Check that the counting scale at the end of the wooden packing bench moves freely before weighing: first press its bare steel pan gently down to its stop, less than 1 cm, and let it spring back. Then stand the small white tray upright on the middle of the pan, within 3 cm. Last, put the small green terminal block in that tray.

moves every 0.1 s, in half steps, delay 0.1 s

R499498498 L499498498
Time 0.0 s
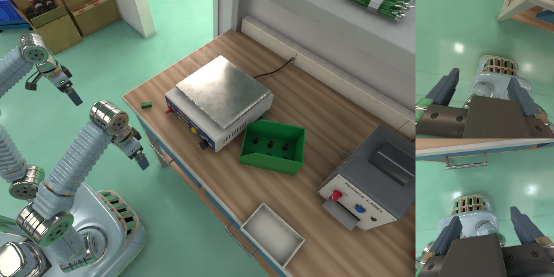C560 R436681332500600500574500433094e392658275 L361681400500600500574500433094e301660363

R499492498 L499492498
R499480498e501484502 L499480498e501484502
R499464498e500466500 L499464498e500466500
R499450498e500454503 L499450498e503454500
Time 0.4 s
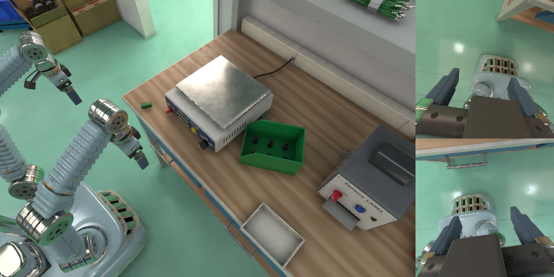C560 R436678332500600500574500433094e392655275 L361678400500600500574500433094e302657363

R499440498e500456510 L499440498e510454503
R500446500e501456507 L500444500e507456502
R499452498e500456503 L499450498e503456500
R499454498e498456501 L499454498e500456500
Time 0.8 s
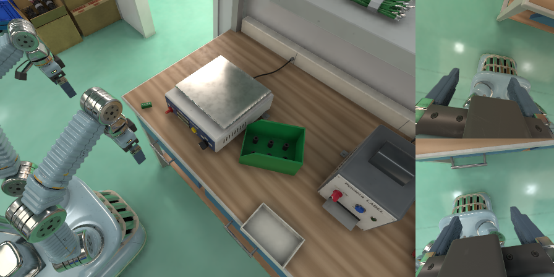C560 R436667332500600500574500433094e392645276 L361667400500600500574500433094e302648363

R499454498e500456500 L499456498e500456500
R499454498e500456500 L500456500e500456500
R499458498e500456497 L499458498e498456501
R499470498e499458493 L500468497e493458501
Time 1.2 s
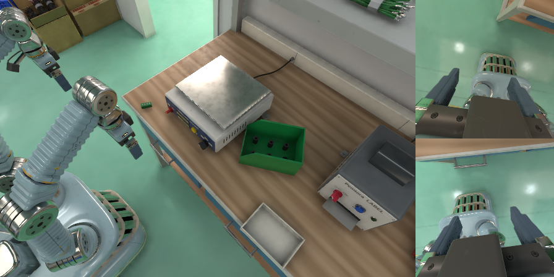C560 R436658332500600500574500433094e392636276 L361658400500600500574500433094e302639363

R499484498 L499484498
hold
hold
hold
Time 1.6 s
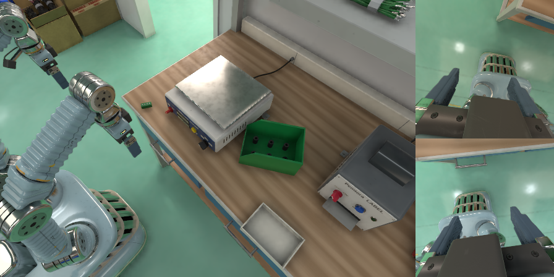C560 R436657332500600500574500433094e392633275 L361657400500600500574500433094e301636363

hold
R500498500502500499460
R509496505503500498460
R520494515505500493460
R539494530511502489460
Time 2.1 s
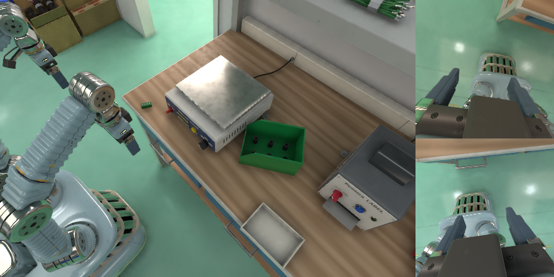C560 R437657333501600501574500433064e392634277 L361657400500600500574500433094e301636363

R557492547518502484460
R577488562524502479460
R590486572527502473472
R595486576529504469500
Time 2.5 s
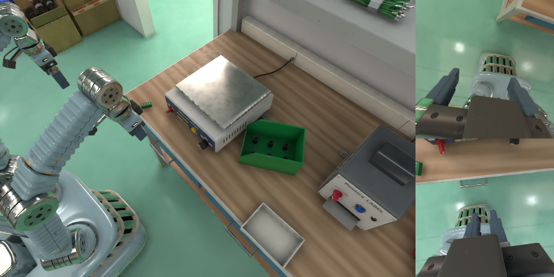C560 R450655344513598514573500432006e395636284 L361657400500600500574500433094e301636363

R596484577529504469500
R596484577531502471500
R596488577531502471500
R595494576531502471500
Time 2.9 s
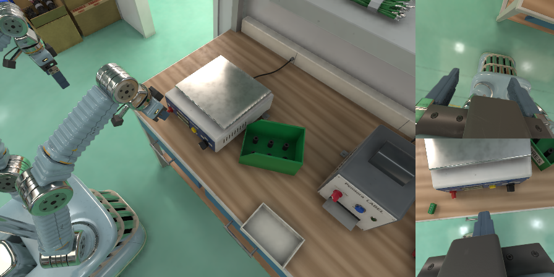C560 R469653359532589532572499430000e400640293 L361657400500600500574500433094e301636363

R595498576531504471500
R592502572531504471500
R587504569529502472500
R574506559524502476500e517520528
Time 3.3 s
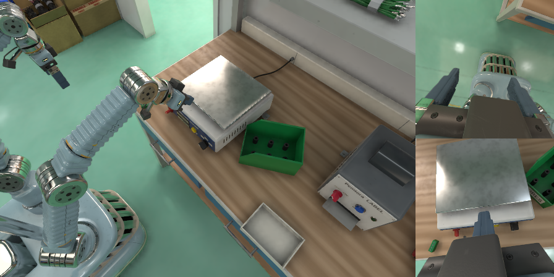C560 R488654374548574547570499428000e406644299 L361657400500600500574500433094e301636363

R560504547520502480500e514518527
R540500532514502486500e509514518
R523498520511500491500e507510509
R509496508506500495500
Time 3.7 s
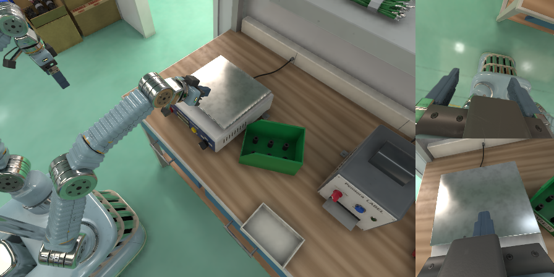C560 R499656383557562554569500428000e408647303 L361657400500600500574500433094e301636363

hold
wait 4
R499496498
R498494497
hold
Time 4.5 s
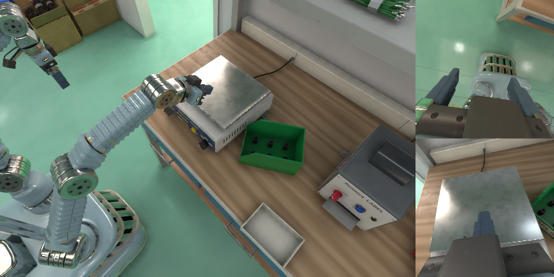C560 R500656384558560555569500428000e408647303 L361657400500600500574500433094e301636363

hold
hold
R499500498
R499514498
R499530498
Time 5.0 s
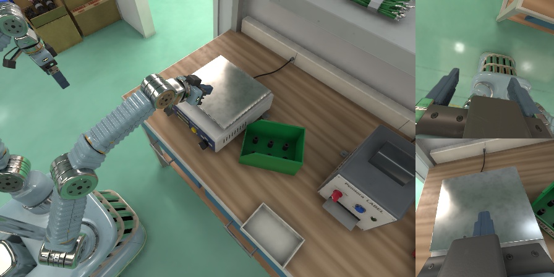C560 R500657384558560555569500428000e408647302 L361657400500600500574500433094e301636363

R499544498
R499552498
R499552498
R497544500
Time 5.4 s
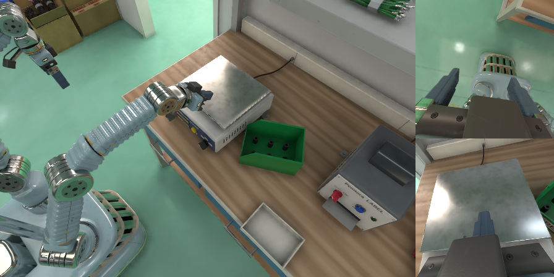C560 R500666384558560555569500428000e405645300 L361657400500600500574500433094e301636363

R498534497
R498526497
R499528498
R499530498
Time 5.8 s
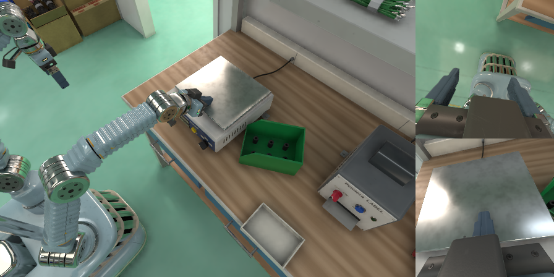C560 R499670384559558556569500428000e404644299 L360657400500600500574500433094e301636363

R499534498
R499536498
R499536498
R500538497
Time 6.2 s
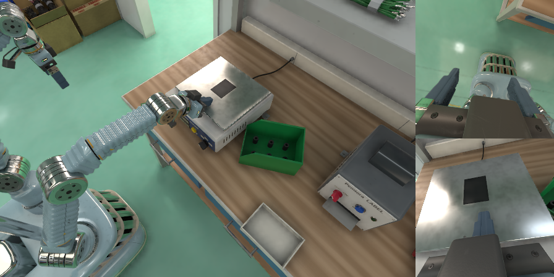C560 R499671384560556557569500428000e404643298 L360657400500600500574500433094e301636363

R500540497
hold
R500540497
hold
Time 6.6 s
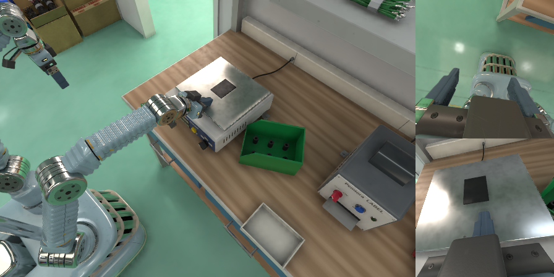C560 R499671384560556557569500428000e404643298 L360657400500600500574500433094e301636363

hold
R499532498
R499522498
R499512498
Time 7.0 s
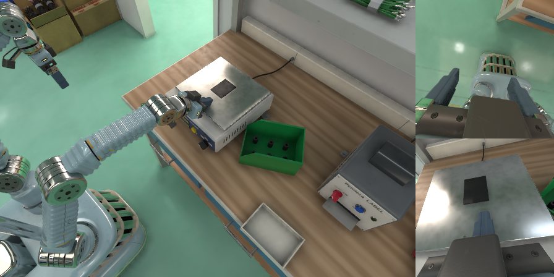C560 R499671384560556557569500428000e404643298 L360657400500600500574500433094e301636363

R499500498
R499490498
R499480496495500504536
R494464489
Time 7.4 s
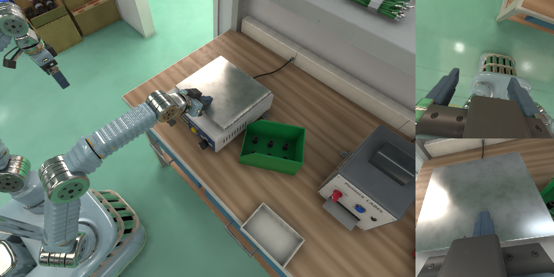C560 R499669384558559555569500428000e405644299 L361657401500600500574500433094e301636363

R494452479498502501500
R499460460500512500500
R510476444500522500500
R518486422502530499500
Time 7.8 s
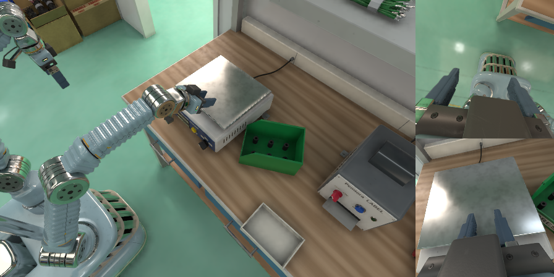C560 R499662378561560552565500424036e402642297 L361657400500600500574500433094e301636363

R524492407500534497500
R526500401500538497500
R526504403499540498500
R526512403499540498500
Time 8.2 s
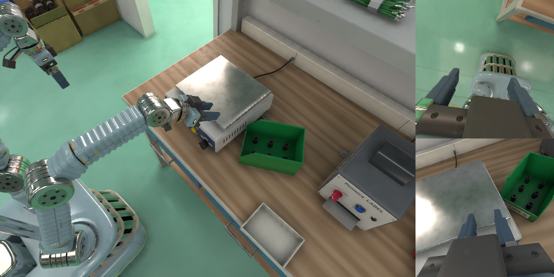C560 R505662358574559534542499409036e396639294 L361657400500600500574500433094e301636363

R524516405499540498500e470500521
R526518403499540498500
R524518407499540498500
R524520405500540497500
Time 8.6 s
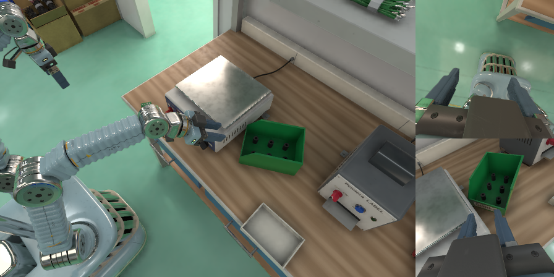C560 R510665341580558515519499402036e391639297 L361657400500600500574500433094e301636363

R523520406500540497500
R523520406499540498500
R523520406499538498500
R520520406499538498500
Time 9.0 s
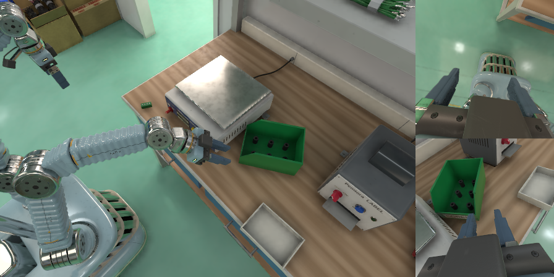C560 R515670320582557490489499401036e391642303 L361657400500600500574500433094e301636363

R520520403499540498500
R521518407500540497500
R521518407500540497500
R518518407499538498500
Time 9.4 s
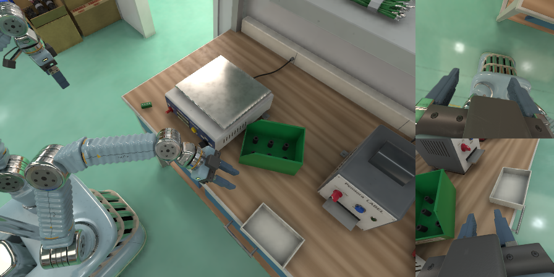C560 R519674303578556471465499406036e395646310 L361657400500600500574500433094e301636363

R517520408499538498500
R516520411500538497500
R516518414500536497500
R514514428499530498500
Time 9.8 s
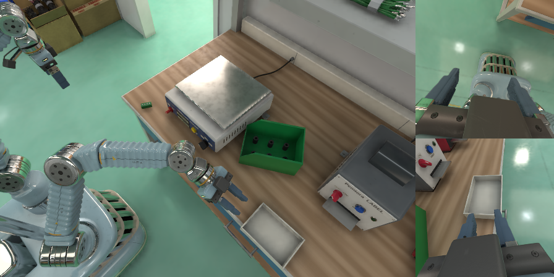C560 R523679285568555451441500419036e405652313 L361657400500600500574500433094e301636363

R510510441499524498500
R508504461500516500500
R504502476500510500500
R501500489
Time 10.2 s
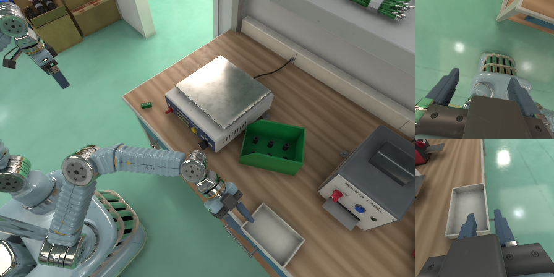C560 R525681274560555441430500429036e411656313 L361657400500600500574500433094e301636363

hold
hold
hold
R502502496
R507510492
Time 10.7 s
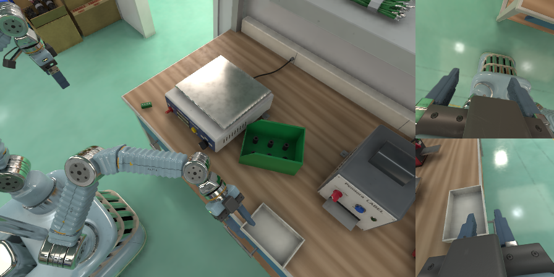C560 R526681273559554440429500430036e411656313 L361657400500600500574500433094e301636363

R513524487502502499500
R519530485
R518530484
R514524486
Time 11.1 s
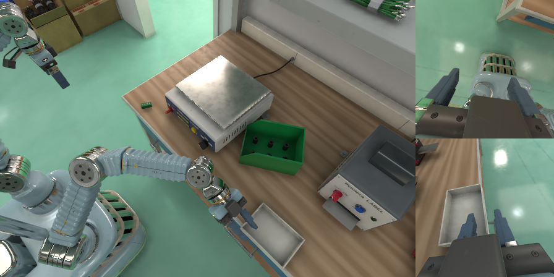C560 R529687271559554440428500430036e415659313 L361657400500600500574500433094e301636363

R511520489
R510516490
R507514489
R504510492
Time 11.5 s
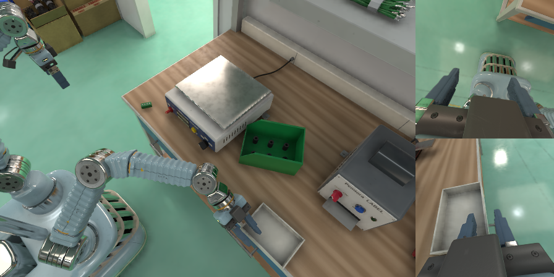C560 R531691269559554440428500430036e418660313 L361657400500600500574500433094e301636363

R502504496
hold
hold
R497496500500500500464
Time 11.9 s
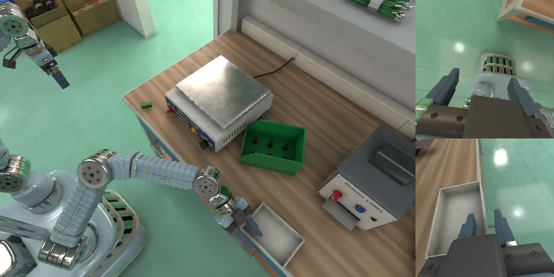C560 R532693268559555440428500430036e418661313 L361657400500600500574500433094e301636363

hold
R499496498
hold
hold
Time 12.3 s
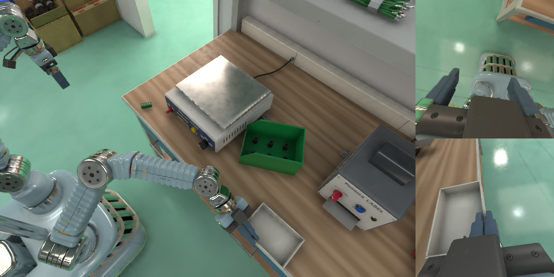C560 R532693268559555440428500430004e418661313 L361657400500600500574500433094e301636363

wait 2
R497488500
R495478504
R486464511
R478454520
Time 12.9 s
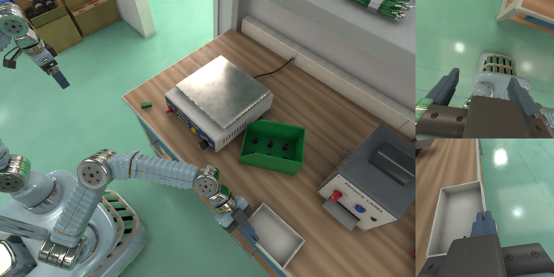C560 R532691268558555440428500430003e417659313 L361657400500600500574500433094e301636363

R476450524
R476454521
R482466516
R487476510
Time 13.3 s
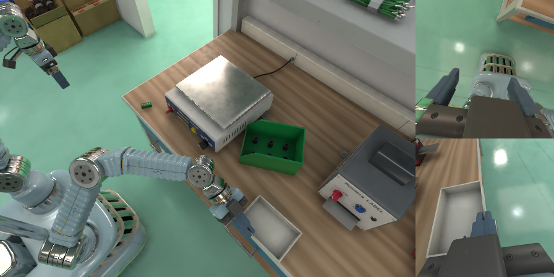C560 R527682273558555440429500430003e413657313 L361657400500600500574500433094e301636363

hold
R497492500
hold
R497496500500500497500
hold
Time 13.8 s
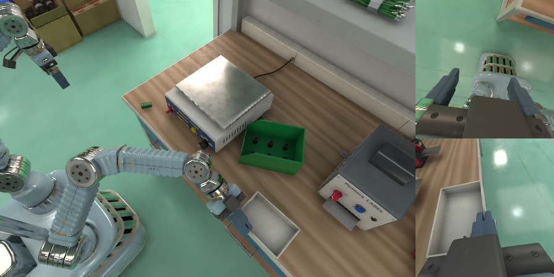C560 R526680274558555440428500430003e412656313 L361657400500600500574500433094e301636363

hold
hold
R497490510500496500500
R495482519500492500500
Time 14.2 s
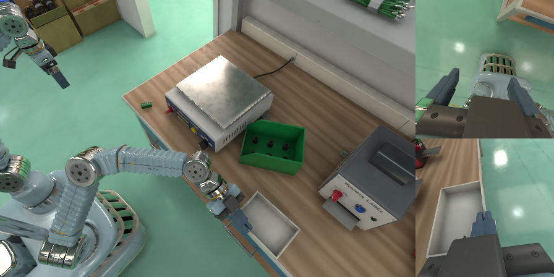C560 R526680274559555441429500430003e412656313 L361657400500600500574500433094e301636363

R488468537499484498500
R484456554500476497500
R480446574502468499500
R480442587500464500500
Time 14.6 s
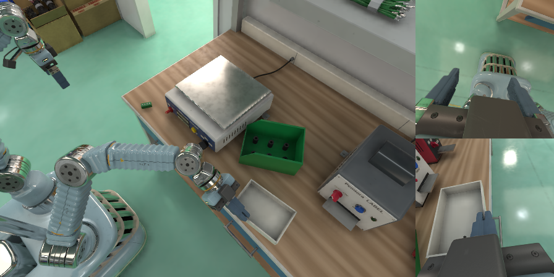C560 R523673285568554451441501419003e404651311 L361657400500600500574500433094e301636363

R480444594499462498500
R481448599499462498500
R482454603502462499500
R485462604502462499500
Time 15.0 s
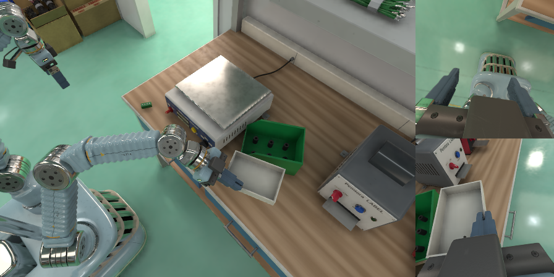C560 R520663305578554470465500407003e396645307 L361657400500600500574500433094e301636363

R487468610502462499500
R488472611500462500500
R486474612500462500500
R488476611502460499500
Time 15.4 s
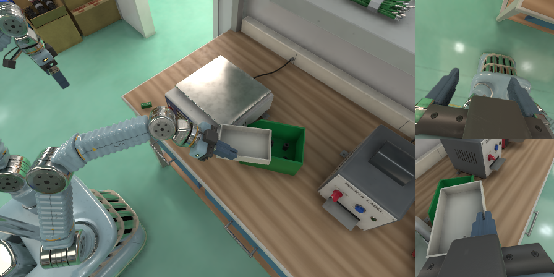C560 R517658328583555492491500400003e395643304 L361657400500600500574500433094e301636363

R488480614502460499500e516506500
R488484614502460499500
R488490614500462497500
R485496614502462499500
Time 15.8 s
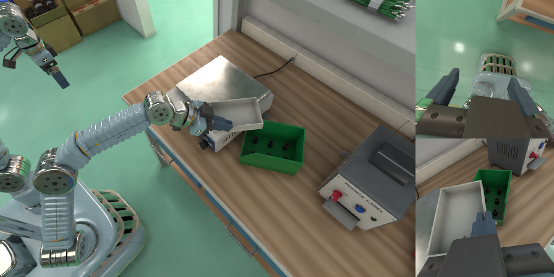C560 R515655351583554515518499402003e399645305 L361657400500600500574500433094e301636363

R485506614502462499500
R484510609502462499500
R485512601502464499500
R488514588500468500500
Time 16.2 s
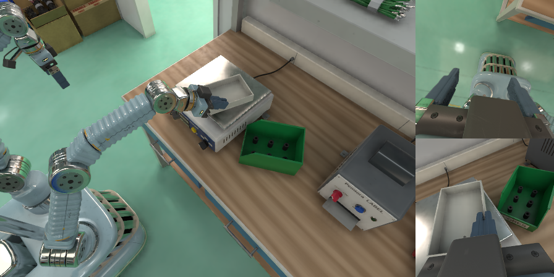C560 R511657374576554536543499410003e405649307 L361657400500600500574500433094e301636363

R495518565500478500500
R505522542503488500500
R510522523503494500500
R512520509
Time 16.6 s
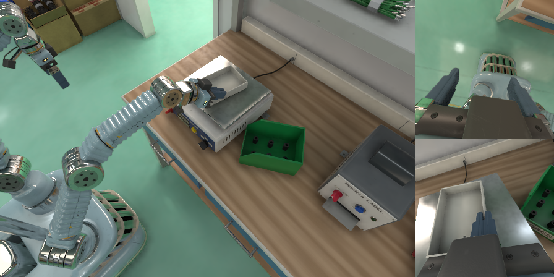C560 R512662384571554544553500415003e410653310 L361657400500600500574500433094e301636363

R507514502
R503510500500500500523
R499506498
hold
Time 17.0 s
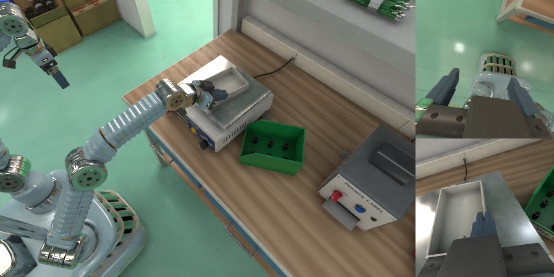C560 R513664385571555544553499415017e411654311 L361657400500600500574500433094e301636363

R499498498
R499496498
hold
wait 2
R493488495
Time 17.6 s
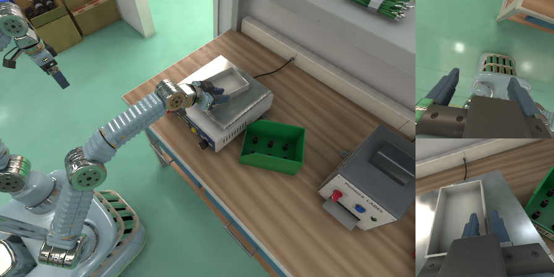C560 R513665385571554544553499415026e410654311 L361657400500600500574500433094e301636363

R488476491
R479458486
R470448481500500500527
R459454484
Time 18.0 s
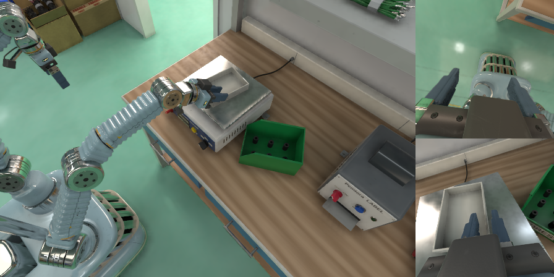C560 R509658383571554544553499415033e408651308 L361657400500600500574500433094e301636363

R450472491
R432492500
R413510510501502502500e420466492
R400522515
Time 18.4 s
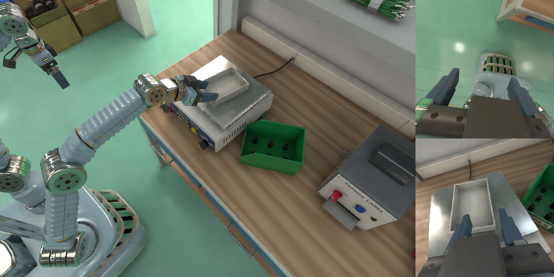C560 R496656383571554544553500415053e396644305 L361657400500600500574500433094e301636363

R394526517498502501500
R392526518498502501500
R392528518
R394534520500502503500
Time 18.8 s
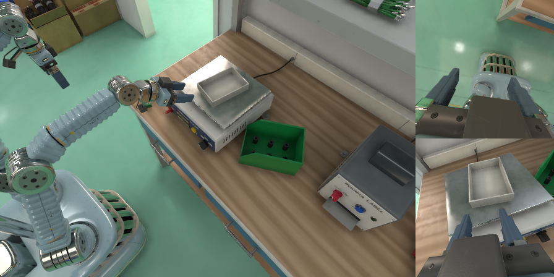C560 R475662387571555544552500415053e378640303 L361657400500600500574500433094e301636363

R396538520
R400542522498502501500
R402546521498502501500
R403548523498502501500
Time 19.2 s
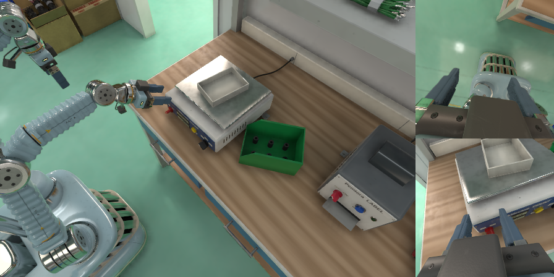C560 R451672392571556543551500414053e362641304 L360657401500600500574500433094e301636363

R405552524
R409550523500502503500
R414548520
R427542517
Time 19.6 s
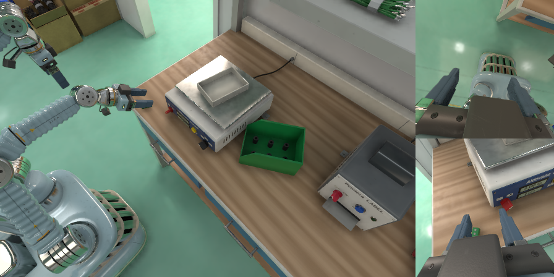C560 R435681396571556542550501413053e347646306 L360657401500600500574500433094e301636363

R441532513498502501500
R461522508
R474512505
hold
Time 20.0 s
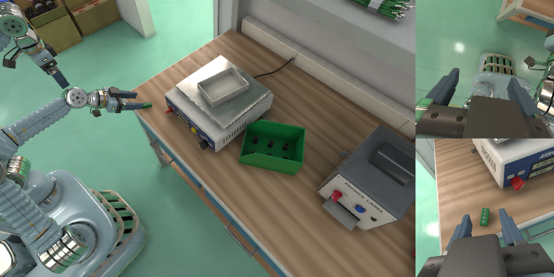C560 R426687399572557540549500413053e341650307 L360657401500600500574500433094e301636363

hold
hold
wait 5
R508504501
R514514504500498500500
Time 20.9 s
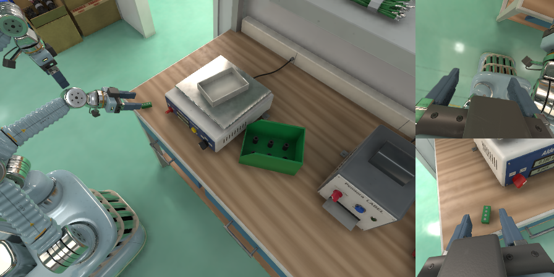C560 R426688399571557541549500413053e341650308 L360657401500600500574500433094e301636363

R520526510
R524530511500498500500
R524528511
R519522508
